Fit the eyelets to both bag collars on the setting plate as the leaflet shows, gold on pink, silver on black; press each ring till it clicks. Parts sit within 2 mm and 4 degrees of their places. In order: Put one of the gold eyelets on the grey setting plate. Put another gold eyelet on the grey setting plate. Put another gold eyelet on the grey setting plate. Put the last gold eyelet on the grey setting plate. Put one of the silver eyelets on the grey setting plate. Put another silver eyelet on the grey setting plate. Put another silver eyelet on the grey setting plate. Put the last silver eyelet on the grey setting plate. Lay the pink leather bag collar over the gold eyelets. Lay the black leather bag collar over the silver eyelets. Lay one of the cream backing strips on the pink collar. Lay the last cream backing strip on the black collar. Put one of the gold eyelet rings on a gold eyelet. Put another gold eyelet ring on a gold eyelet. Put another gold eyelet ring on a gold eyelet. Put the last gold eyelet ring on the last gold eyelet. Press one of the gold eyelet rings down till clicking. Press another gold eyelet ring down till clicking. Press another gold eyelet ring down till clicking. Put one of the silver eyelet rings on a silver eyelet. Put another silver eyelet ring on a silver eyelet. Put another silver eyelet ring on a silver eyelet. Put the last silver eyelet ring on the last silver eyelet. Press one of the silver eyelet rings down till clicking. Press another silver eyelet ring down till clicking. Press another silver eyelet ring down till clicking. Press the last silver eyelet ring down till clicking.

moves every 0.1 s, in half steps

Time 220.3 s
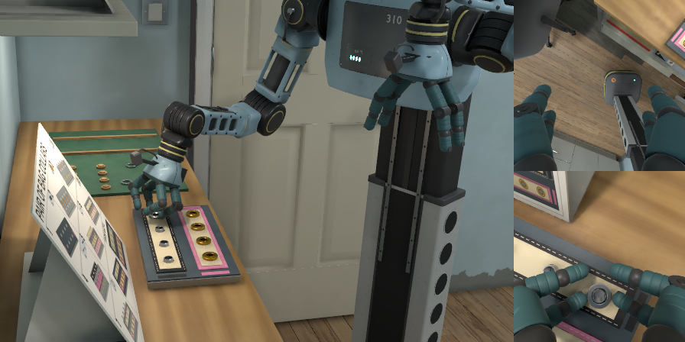C520 R444649588468591472436501577026t519479612i519521611m481524611r481476611e505610667 L558569501500600500429500570112t519566631i519434631m481434631r481566631e632526512

hold
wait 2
R501498501
R500496503
R500494503
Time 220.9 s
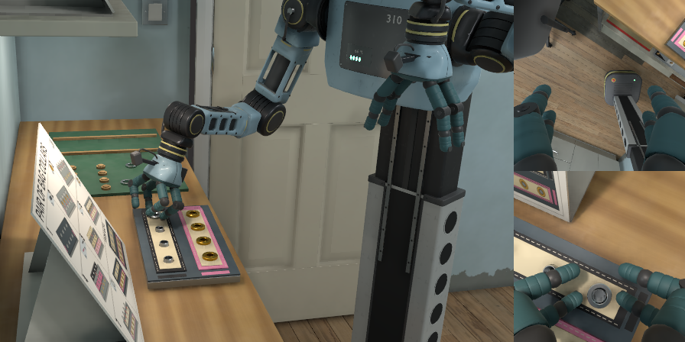C520 R444649588468591472436501577038t519473612i519527611m481527611r481473612e505610667 L558569501500600500429500570112t519566631i519434631m481434631r481566631e633526512

R500492503
R498484510500502500500
R492474524500506500500
R477474557500516500500e495494530
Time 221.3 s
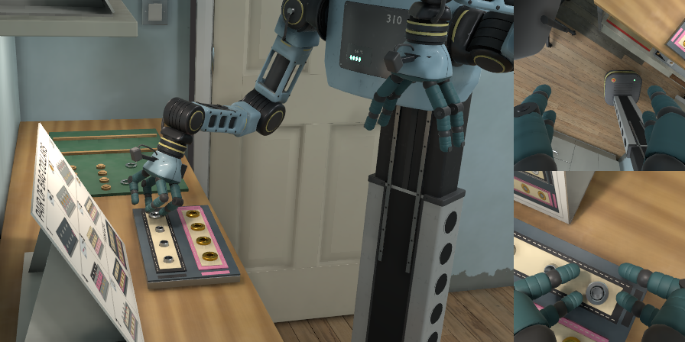C520 R444646590468591473437501578038t519473612i519527611m481527611r481473612e504609667 L558569501500600500429500570112t519566631i519434631m481434631r481566631e633526512

R459484599500528500500
R445494631501538499500
R437500649501544499500
R435502654500546500500
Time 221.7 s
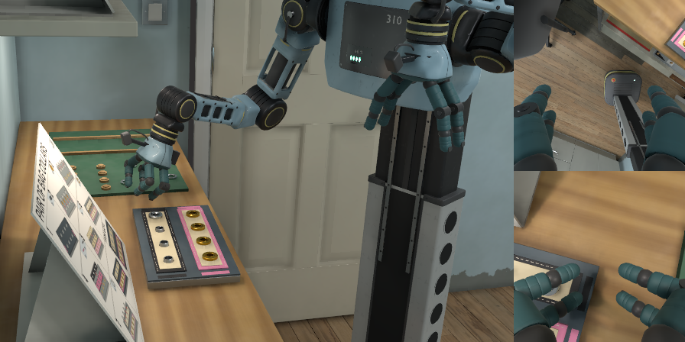C520 R435644609464591479453501588038t519473612i519527611m481527611r481473612e506608677 L558569501500600500429500570112t519566631i519434631m481434631r481566631e633527512

R434502655501546501500e514486550
R435504654503546500500e507484543
R437506649503544500500
R445512628503538500500
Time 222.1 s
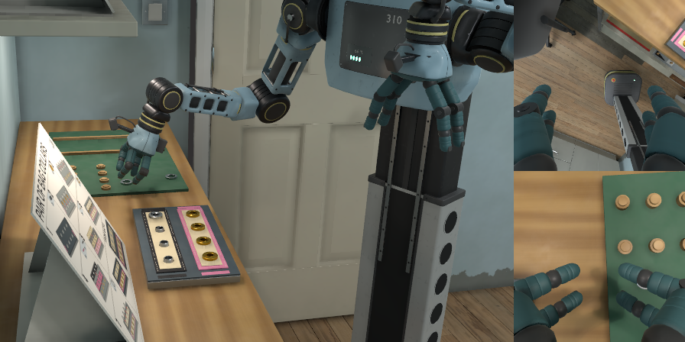C520 R424645636460591490478501598038t519473612i519527611m481527611r481473612e508606684 L558569501500600500429500570112t519566631i519434631m481434631r481566631e632526512

R457516600501530501500
R475514564501520501500
R488508534
hold
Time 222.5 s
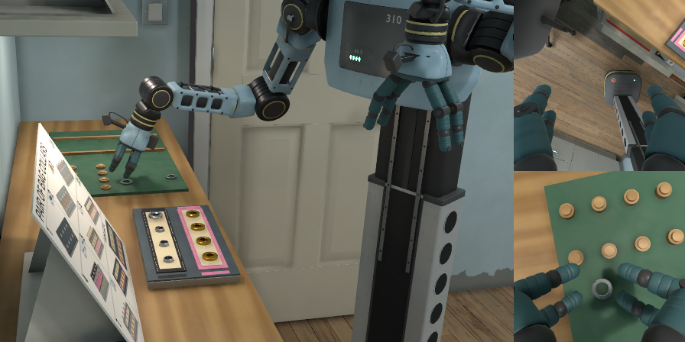C520 R418647649459591495492501600038t519473612i519527611m481527611r481473612e509605686 L557569501500600500429500570112t519566631i519434631m481434631r481566631e632526512

R500500503
hold
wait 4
R503498500
hold
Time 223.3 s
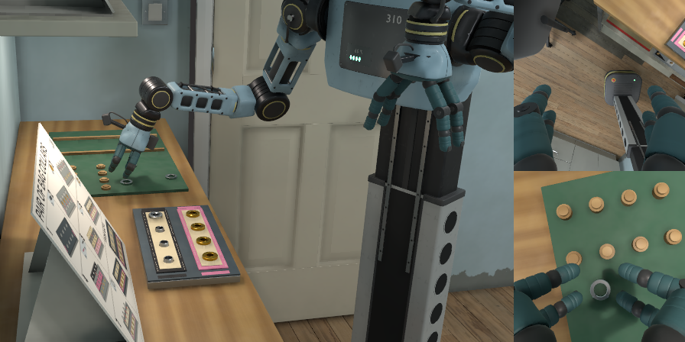C520 R418648649458591496492501600038t519473612i519527611m481527611r481473612e509605686 L557569501500600500429500570112t519566631i519434631m481434631r481566631e632526512

hold
hold
R501510501t500503498i500497498m500497498r500503498
R500522503
R500528503t500503498i500497498
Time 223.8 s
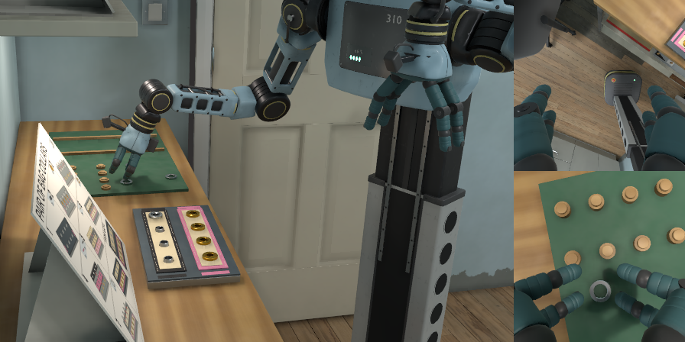C520 R418650649458591496492501600034t519475610i519525610m481525610r481475610e509605686 L557569501500600500429500570112t519566631i519434631m481434631r481566631e632526512

R501528501t500503499i500497499m500497499r500503499
R501522501t500504499i500496499m500496499r500503499
R501516501t500505499i500495499m500494499r500503499
Rt500505500i500495500r500506500
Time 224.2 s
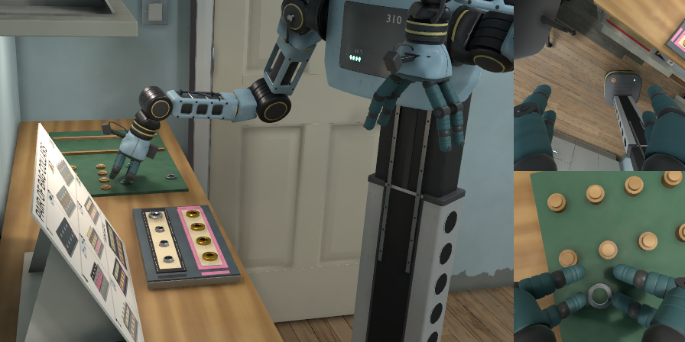C520 R418654649458591496492501600025t519480609i519521609m481520609r481478609e509606685 L557569501500600500429500570112t519566631i519434631m481434631r481566631e632526512

Rt500505500i500495500m500495500r500505500
Rt500505500i500495500m500495500r500505500
Rt500505500i500495500m500501500r500499500
Rt500505500i500495500m500501500
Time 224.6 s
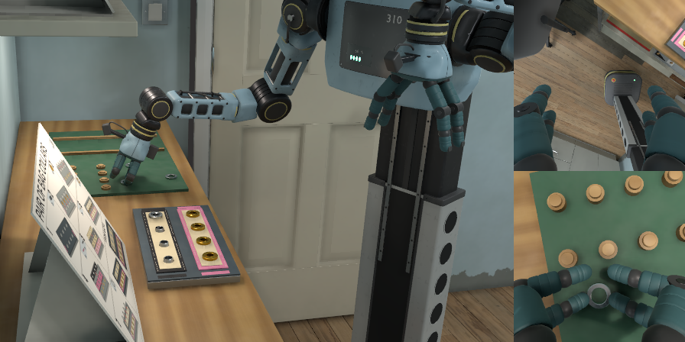C520 R418654649458591496492501600013t519486609i519515609m481519609r481480610e510606685 L558569501500600500429500570112t519566631i519434631m481434631r481566631e632526512

Rt500505500i500495500r500499499
Rt500505500i500495500
Rt500505500i500495500
Rt500505500i500495500
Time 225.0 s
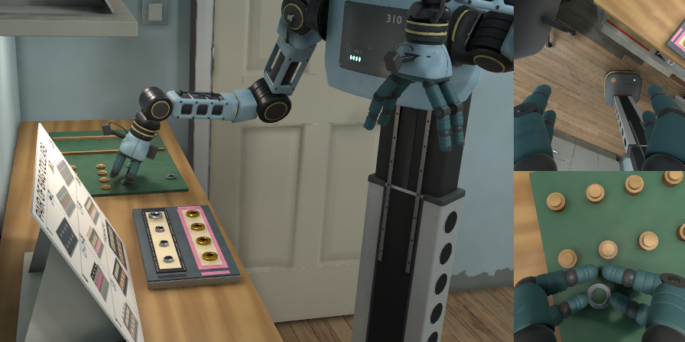C520 R418654649458591496492501600002t519492609i519510609m481519609r481479609e510606685 L557569501500600500429500570112t519566631i519434631m481434631r481566631e632526512

Rt500505500i500495500
Ri500495500
Rt500501498i500497498m500496498r500504498
R501498501t500500499i500499498m500497499r500503499
R501496501t500502499i500498498m500496499r500504499
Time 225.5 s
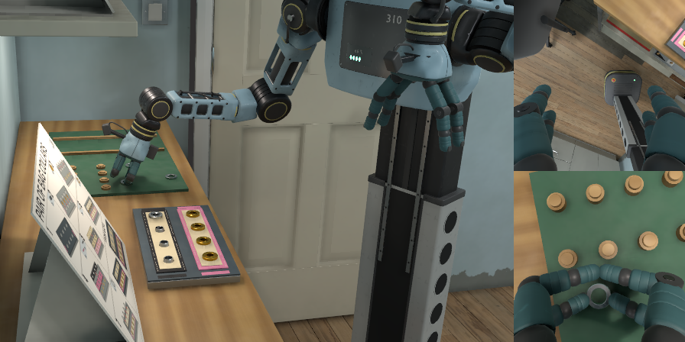C520 R418654649458591496492501600000t519494609i519507609m481518609r481481608e510606685 L557569501500600500429500570112t519566631i519434631m481434631r481566631e632526512

R501494501t500502499
R501494501
R501492501m500498499
R503488500
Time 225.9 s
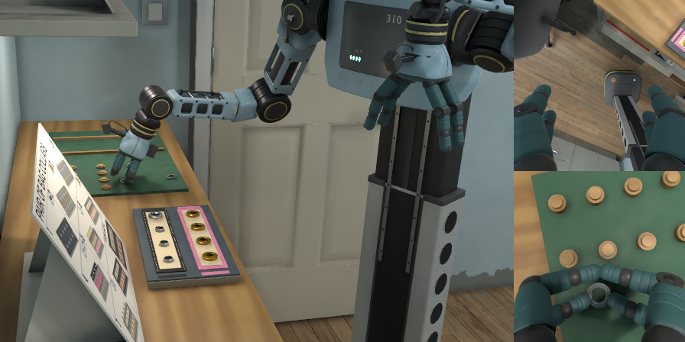C520 R418653649458591496492501600000t519495609i519507609m481517609r481482609e510606685 L557569501500600500429500570112t519566631i519434631m481434631r481566631e632526512

R504472496e493494507
R509458483500496500500
R521458450500490500500
R537466413500482500500
